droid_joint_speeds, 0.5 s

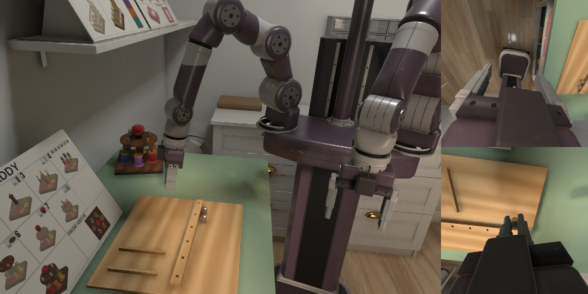R joints 45 20 34 108 -5 12 18, 307 -442 887, 8 -10 -99, -85 -53 -1, 16. L joints -21 15 26 98 0 41 21, 410 55 982, 0 0 -100, 0 -100 0, 94. Torso joints 713. Base. Camera 1037 -24 1377, -86 -31 -41, -36 93 4

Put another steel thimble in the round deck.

[0.72, 0.02, -0.07, -0.25, 0.82, 0.19, -2.01, 1.00, 0.00, 0.00, 0.00, 0.00, 0.00, 0.00, 0.00, 0.00, 0.000, 0.000, 0.000, 0.000]
